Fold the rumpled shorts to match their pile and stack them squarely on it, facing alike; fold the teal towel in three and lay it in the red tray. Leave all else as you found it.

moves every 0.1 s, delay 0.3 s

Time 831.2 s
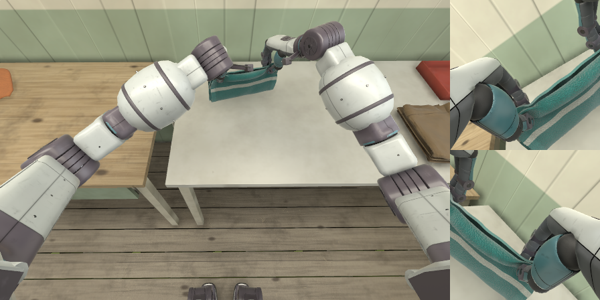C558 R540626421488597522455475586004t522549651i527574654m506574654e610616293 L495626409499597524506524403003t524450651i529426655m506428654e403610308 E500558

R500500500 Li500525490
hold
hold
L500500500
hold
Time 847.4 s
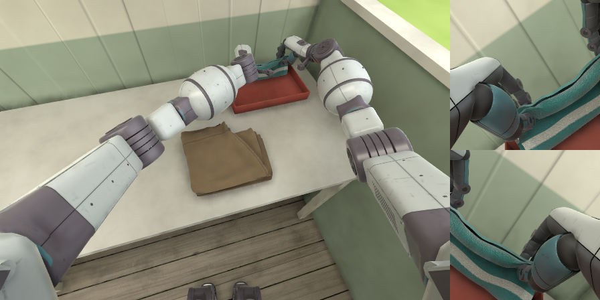C558 R564650466479589541459454579004t521550651i527574654m505574655e591608313 L519650454497589546505546411002t526450652i534427655m505429654e442607320 E500558

R503508489496500498500 L503509488496500500500e497501499
R503509489496500498500 L503508489495500500500e497501499
R503508489496500498500 L503509489495500500500e499502498
R503510488495500498500 L502510489494500500500
R503508490494500497500 L503509489494500500500
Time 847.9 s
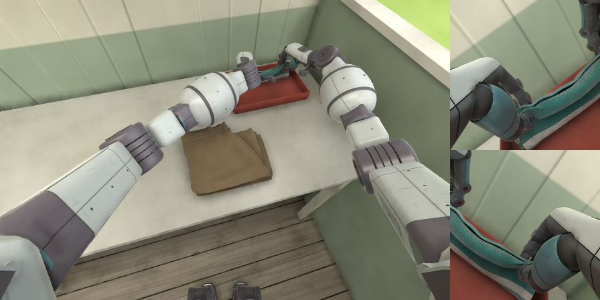C558 R566655460481591537458458581004t521550651i527574654m505574655e595611308 L521655447498591542506542409002t526450652i534427655m505429654e441610318 E500558

R503510490493500497500 L503509490492500500500
R502511490492500496500 L503512490491500499500
R502510491492500496500i502476490 L502510493491500499500t500469486
R501507494492500496500 L502508494491500500500
R501506495492500496500 L502505495490500500500m501510495
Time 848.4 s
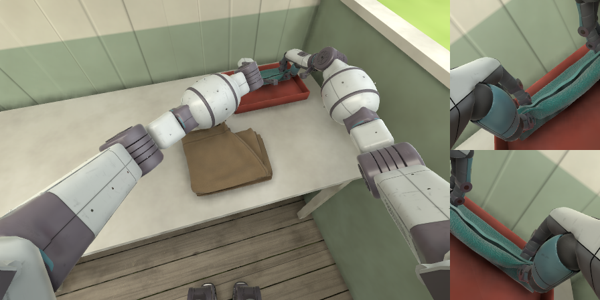C558 R568659454486595529457468584004t521549651i527574654m505574655e598612306 L522660441498595532506532405002t526450652i534427655m505429654e442611317 E500558

R500505496491500496500t503530486m501488494 L502504496490500499500
R500504497492500496500 L500504498491500499500i495524490
R499502499493500497500t503531486 L500503499493500500500
R500501499495500497500 L500500499494500500500
R501500500496500498500m501489495 L500500499496500500500i501526489
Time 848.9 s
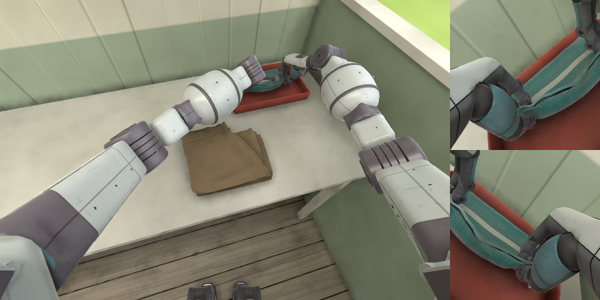C558 R569664450493599515455484588004t523549652i531573654m505573654e598609308 L524664437499599516506516401002t526450652i534427655m506430654e445609319 E500558

L500500500
R500500500
Li505525490
hold
hold
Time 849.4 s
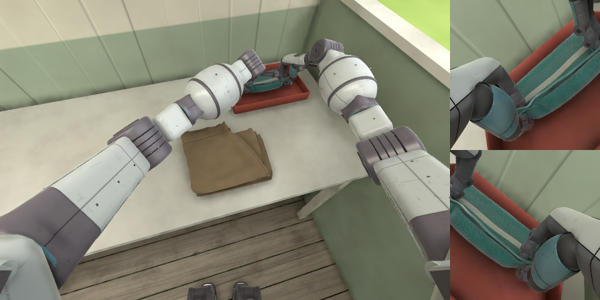C558 R569664449496600506455493589004t523548652i532572654m505572654e596605312 L524665436499600507506507400002t523450652i524427655m506430653e447607320 E500558

hold
hold
R501500500499499499500 L500500500499500500500
Rt501523491i498483494m501492497 L500500500498500500500t500477490i500520492m500507497
R501499500498500499500t499504498i498495498m501499499 L500500499498500499500t498495497i501507497m500499499
R501500499498500499500t498495501i498500500m500501500 L500501498498500499500t496505501i501502500m500498501
